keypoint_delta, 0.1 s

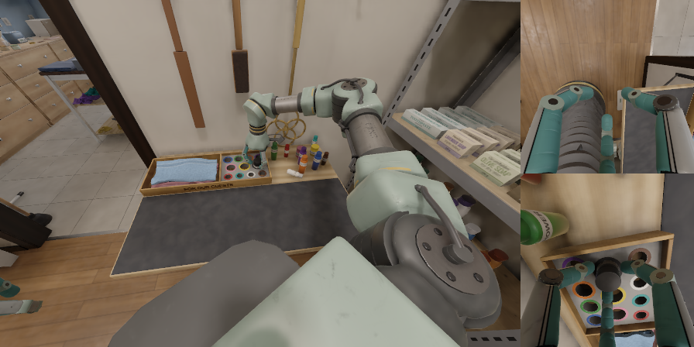R -9 497 551, 0 100 0, -54 0 -84, 44, tips 0 -30 147, 26 15 147, -26 15 147. L -457 400 41, -11 98 14, -58 -18 80, 48, tips 0 32 147, 27 -16 147, -28 -16 147. Base. Head -36 46. Camera 545, 0 72 69, 100 0 0

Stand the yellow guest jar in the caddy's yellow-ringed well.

R499495501503500504498500496t500500500i499500500m500501500 L500500500497499504502501496t500500500i500500500m501501500 B500500500
